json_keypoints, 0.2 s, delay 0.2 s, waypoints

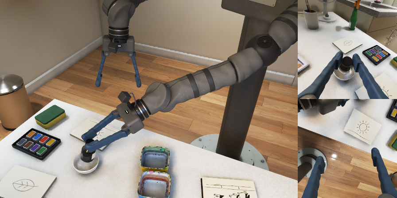R 693 -89 164, 14 7 -99, 83 -56 8, 124. L 885 40 103, 91 -22 -36, -23 -97 0, 24. Camera 1085 577 671, -49 -63 -60, -78 62 -1
{"right": {"points": [676.1, -98.0, 282.5, 633.0, -49.4, 158.6, 752.3, -129.4, 169.4]}, "left": {"points": [776.0, 66.7, 146.3, 879.6, 18.8, 103.3, 890.0, 61.9, 103.1]}}

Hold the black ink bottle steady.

{"right": {"points": [675.4, -98.5, 283.1, 632.6, -49.7, 159.1, 751.6, -130.1, 170.1]}, "left": {"points": [758.0, 70.1, 142.8, 859.2, 34.6, 87.9, 864.2, 55.4, 87.8]}}
